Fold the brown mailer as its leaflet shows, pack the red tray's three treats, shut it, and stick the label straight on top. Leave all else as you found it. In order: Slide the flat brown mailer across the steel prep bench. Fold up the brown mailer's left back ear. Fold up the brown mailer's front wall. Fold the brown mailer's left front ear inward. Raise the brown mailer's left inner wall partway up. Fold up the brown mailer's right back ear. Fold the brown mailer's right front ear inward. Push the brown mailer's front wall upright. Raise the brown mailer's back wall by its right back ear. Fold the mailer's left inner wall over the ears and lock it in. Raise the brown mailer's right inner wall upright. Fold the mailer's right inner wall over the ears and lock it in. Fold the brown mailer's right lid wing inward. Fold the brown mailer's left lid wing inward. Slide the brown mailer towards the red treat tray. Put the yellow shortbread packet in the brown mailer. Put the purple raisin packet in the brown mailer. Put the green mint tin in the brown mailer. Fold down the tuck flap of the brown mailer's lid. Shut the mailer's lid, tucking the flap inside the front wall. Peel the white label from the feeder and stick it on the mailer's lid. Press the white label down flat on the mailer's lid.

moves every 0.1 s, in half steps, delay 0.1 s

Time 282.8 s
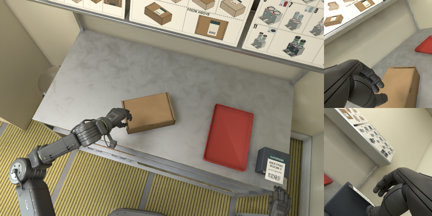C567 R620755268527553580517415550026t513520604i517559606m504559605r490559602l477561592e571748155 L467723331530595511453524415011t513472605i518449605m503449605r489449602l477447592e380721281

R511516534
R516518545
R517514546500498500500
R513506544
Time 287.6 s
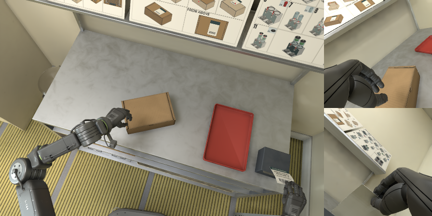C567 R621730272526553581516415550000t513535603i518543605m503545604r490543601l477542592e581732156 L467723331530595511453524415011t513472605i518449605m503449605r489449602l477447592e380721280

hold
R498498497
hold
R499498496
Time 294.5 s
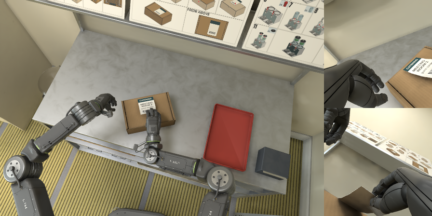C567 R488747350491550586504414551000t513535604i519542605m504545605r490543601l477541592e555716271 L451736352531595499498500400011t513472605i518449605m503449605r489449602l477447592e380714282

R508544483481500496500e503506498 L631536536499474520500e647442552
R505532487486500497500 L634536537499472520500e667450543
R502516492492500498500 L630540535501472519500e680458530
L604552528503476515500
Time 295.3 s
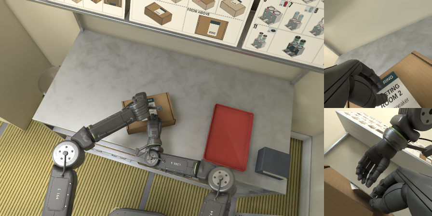C567 R489755347492560579502420561000t514533605i519541604m504544605r490545602l477541592e556717271 L484752362514599502522499403011t513472605i518449605m503449605r489449602l477447592e422705292

hold
hold
Lm500498501
Lm500497502
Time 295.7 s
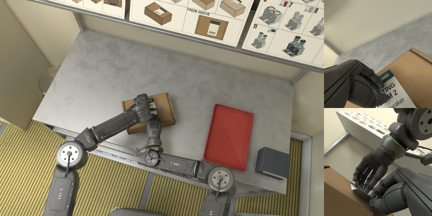C567 R489755347492560579502420560000t513533604i519541604m504544605r489544602l477541592e556717271 L485755363513599504523501403010t513472605i518449605m504451604r489449602l477447592e423707292

hold
R499496498t503520491i497488494m500496498r501495498
R500490500503500501500t504528486i497484491m500494497r501494497 Lm499496503
R500486500t502515494i498492496m500497499r500497499 Lr500499501
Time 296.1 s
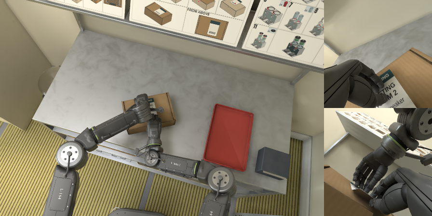C567 R489755347492560579502420560000t513533604i519541604m504544605r490544602l477541592e556717271 L485755363513599504523501403010t513472605i518449605m504451604r489449602l477447592e423707292

Rt500499500i501500500m500501500r499500500 Lm499495503
Rt500498500i501501500m500502500r500501500l500501500 Lm500495503
Rt500498500i501502500m500503500r500502500l500502500 Lm500494503r500498501
Rt500498500i501503500m500503500r501503500l500503500 Lm500494504
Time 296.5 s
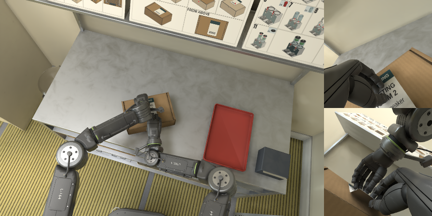C567 R489754347492559580502420560000t513531605i519541604m504545605r489545602l477541592e556716271 L485755363513599504523501403010t513472605i518449605m503451604r490449602l477447592e423707292

Ri501504500m500503500r500503500l500504500
Rt500493500i500510501m500508501r500507500l500513501 Lm500493504
Rt500493499i500510501m500507500r500507500l500510500
Rt500493499i499507501
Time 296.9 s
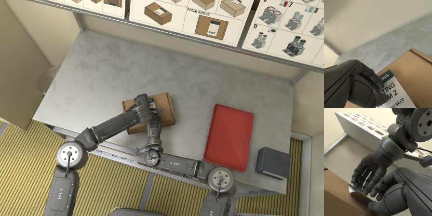C567 R489753347492559580502420560012t513526605i520549605m504551605r489551602l477551593e556716271 L485755362513599504523501403010t513472605i518449605m503451605r490449602l477447592e423707292

Ri498503500l500504499 Lm500492504r500498500
Rr500501500
Ri499501500 Lm499491504
hold
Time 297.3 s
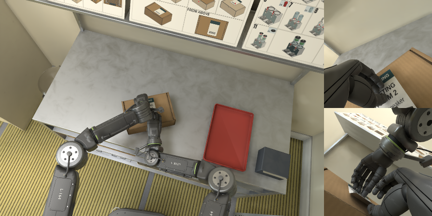C567 R489753347492559580502420559019t513523604i518554605m504554605r490555602l477556592e556716271 L485755362513599504523501403010t513472605i518449605m504451605r490447602l477447592e423707292

Rt499497500
Lm500490504r500501500
hold
Rt499498501
Rt500499501 Lr500501500
Lm499490505
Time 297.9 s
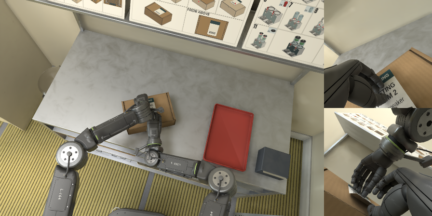C567 R489753347492559580502420559020t512522604i518554605m504554605r490555602l477556592e556716271 L485755362513599504523501403010t513472605i518449605m503450605r490448602l477447592e423707292

hold
Rt500500501 Lm499489505
hold
R498502501 Lm500489504
R497502502
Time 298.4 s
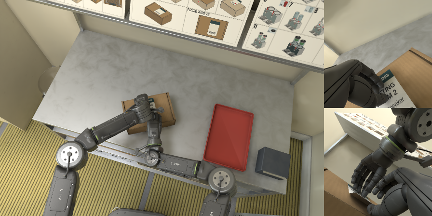C567 R489753347492559580502420560019t513523605i518554605m504554605r490555602l477556592e556716271 L485755362513599504523501403010t513472605i518449605m503450605r490449602l477447592e423707292

hold
Lm500488505
Rt500499500
hold
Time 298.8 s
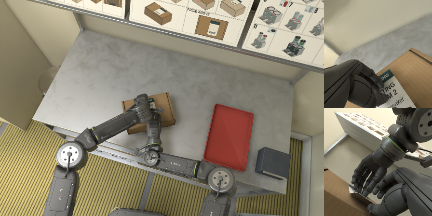C567 R488753347492559580502420560018t512524605i518554605m504554605r490555602l477556592e556717271 L485755362513599504523501403010t513472605i518449605m504450605r490449602l477447592e423707292

hold
R505498482503492498500
R510496464504484495500
R513494452504478492500 Lm499487505
R519490450503474491500t500500499e553478471
R541486460502472492500t500501499e568470458
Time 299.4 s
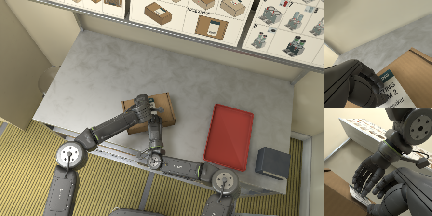C567 R489753343488558580496419558019t512523605i518554605m504554605r490555602l477556592e560716269 L485755362513599504523501403010t513472605i518449605m503450605r490449602l477447592e423707292

R565482475497468492500t500501500e586460441
R592476493492466491500e593452427 Lm500487505
R611472507487466492500
R622470516485466493500
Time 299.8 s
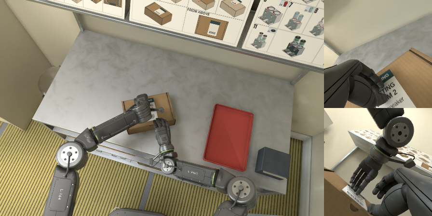C567 R498750338477559577482419557018t512524604i518554605m504554605r490555602l477556592e572710261 L485755362513599504523501403010t513472605i518449605m503450605r490449602l477447592e423707292

R622470519484468494500 Lm500487505
R604476518487474495500
R581482512488480496500
R563488510491484497500 Lm500486505
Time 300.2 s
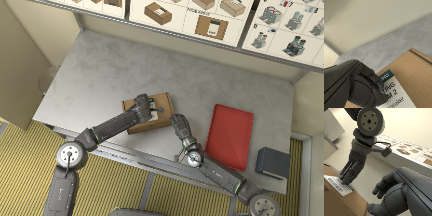C567 R516745340466566567469425558018t512524605i518554605m504554605r490555602l477556592e585707247 L485755362513599504523501403011t513472605i518449605m503449605r490449602l477447592e423707292

R550486509493484497500
R547490509493488497500
R541494506495494496500
hold
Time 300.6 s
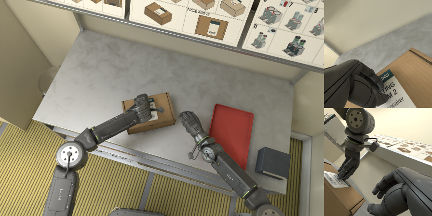C567 R525743341461569561462428558018t512524605i518554605m504554605r490555602l477556592e589715240 L485755362513599504523501403011t513472605i518449605m503449605r490449602l477447592e423707292

hold
Lm499486504
hold
hold
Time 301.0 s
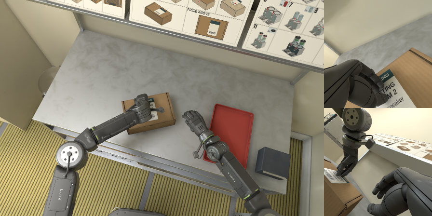C567 R528743342462571559461429559018t512524605i518554605m504554605r490555602l477556592e590719238 L485755362513599504523501403011t513472605i518449605m503449605r490449602l477447592e423707292

hold
Lm500487505
hold
R494498499
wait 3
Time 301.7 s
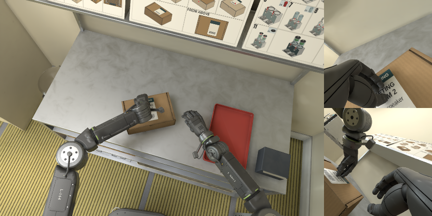C567 R528743341462571559461429559018t512524605i518554605m504554605r490555602l477556592e590719238 L485755362513599504523501403011t513472605i518449605m503449605r490449602l477447592e423707292

hold
L496496515
L493488529499498498500m500488505
L492498534
L490514528
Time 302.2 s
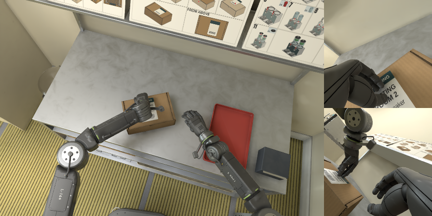C567 R528743342462571559461429559018t512524605i518554605m504554605r490555602l477556592e590718238 L485754364513599504524500403013t513472605i518449605m503444607r490449602l477447592e425707292

R498498497 L492520517m500496502
Lm500495502
Lm500494502
L497512499
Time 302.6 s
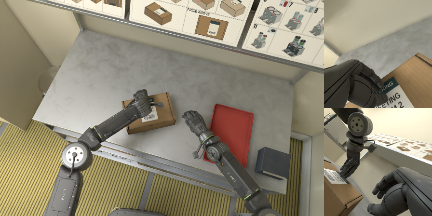C567 R528743341462571560461429559018t512524605i518554605m504554605r490555602l477556592e590718238 L484755368514599504524501403011t513472605i518449605m504448606r490449602l477447592e427708291

L500500486
L504486466
L511484442m499493503
L516490424m499498501
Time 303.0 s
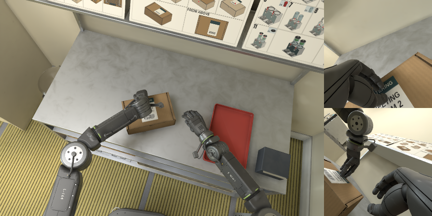C567 R528743342461571559461429559018t512524605i518554605m504554605r490555602l477556592e590719238 L484754366513599504524501403014t513472605i518449605m504443607r490449602l477447592e426707291

L515506429m500505499e471492500
L510520447m500507497
L504522473m500507497
L501514487
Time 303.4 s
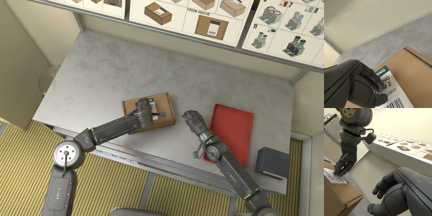C567 R528743342461571559461429559018t512524605i518554605m504554605r490555602l477556592e590719238 L487755356514599504524501403013t513472605i518449605m503445607r490449602l477447592e421706292

L498510494
L500506493
L503494479e500486500
L506484467m500500501e496470498
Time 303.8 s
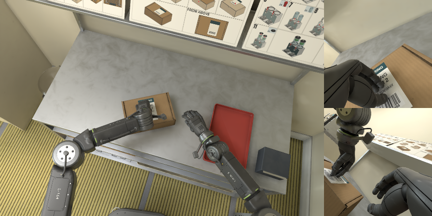C567 R528743342461571559461429559018t512524605i518554605m504554605r490555602l477556592e590719238 L487756355514599504524501403011t513472605i518449605m503449604r490449602l477447592e420706292

L507492461e499466498
L505508468e503470498
L503516479
hold
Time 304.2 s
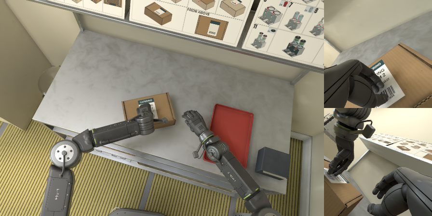C567 R528743342461571559461429559018t512524605i518554605m504554605r490555602l477556592e590719238 L489755350514599504524501403011t513472605i518449605m503449605r490449602l477447592e420701291

L498508494
L497500495
L487464492500502500500
L472424488502508499500e467444491
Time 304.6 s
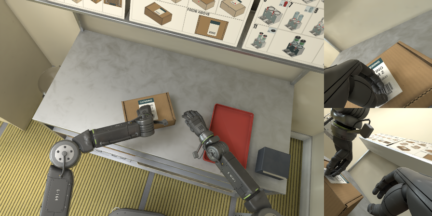C567 R528743342461571559461429559018t512524605i518554605m504554605r490555602l477556592e590719238 L489756349514599504524501403011t513472605i518449605m503449605r490449602l477447592e420699291

L437406475506516498500e420428482
L405416461511526498500e376434471
L381432450513532498500e346456460
L372440447513536498500e337474446
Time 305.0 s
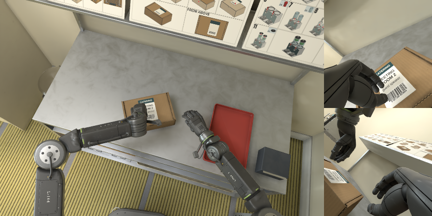C567 R528743342461571559461429559018t512524605i518554605m504554605r490555602l477556592e590719238 L481744346515599506517504402011t513472605i518449605m503449605r490449602l477447592e409690289

L369442447513536498500e333496433
L369442447513536498500
L369442447513538498500
L376446449512536499500
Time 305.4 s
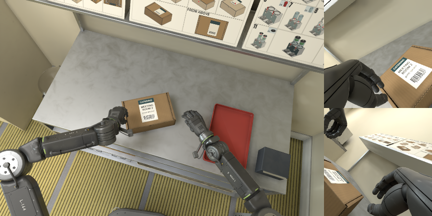C567 R528743342461571559461429559018t512524605i518554605m504554605r490555602l477556592e590719238 L460734338518598511498512401011t513472605i518449605m503449605r490449602l477447592e382687279

L409462463509526499500
L449478479
hold
hold
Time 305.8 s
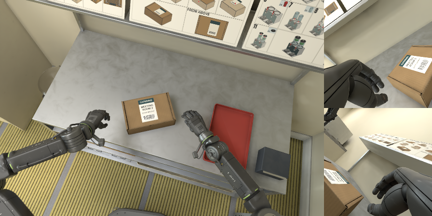C567 R528743342462571559461429559018t512524605i518554605m504554605r490555602l477556592e590719238 L444727331521597514482518403011t513472605i518449605m503449605r490449602l477447592e364691266

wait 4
L499498498
hold
hold
L539516515496488501500t500498500i500501500r500503500l500503500
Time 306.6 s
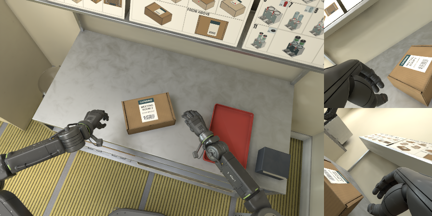C567 R528743342462571559461429559018t512524605i518554605m504554605r490555602l477556592e590719238 L444727331521597514481518403011t513472605i518449605m503449605r490449602l477447592e363691266

L581532530491478501500t501490497i500505499m500503499e588480573
L616546542487468502500t500497500i500502500m500502500r500502500e628478595
L628550546485466503500t500493498i500503499m500502499e649484594
L631550546487464502500t501486494i500507497m500504498
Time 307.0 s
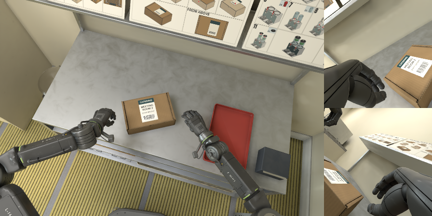C567 R528743342462571559461429559018t512524605i518554605m504554605r490555602l477556592e590719238 L453731335519598511490513401002t513467603i518452605m503451605r490451602l477450592e374688274

L633550545487464502500t500499500i500501500m500501500
L633552545487462502500t501495498i500504499m500502500e679508557
L626556542488464503500t500503501i499500500m500499501e680510540
L600574533492472503500t500507502i500499501m500499501e648526525
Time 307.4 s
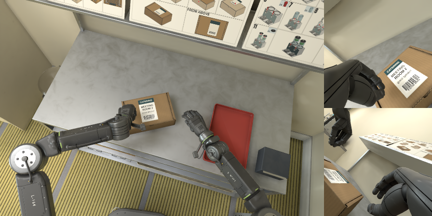C567 R528743342462571559461429559018t512524605i518554605m504554605r490555602l477556592e590718238 L474740343515599505510504401000t513463602i518454605m503453604r490451602l477450592e400689287

L568588521496480501500i500498501e603544517
L534584511
L512564504
L503538501
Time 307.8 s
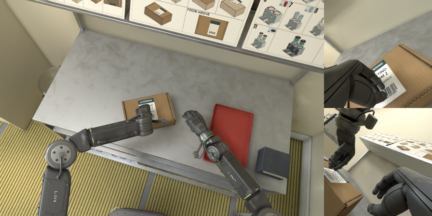C567 R528743342461571559461429559018t512524605i518554605m504554605r490555602l477556592e590718238 L488753348513599502523499403004t513469604i518452605m503452605r490451602l477450592e420693290

hold
hold
hold
Lm500498502
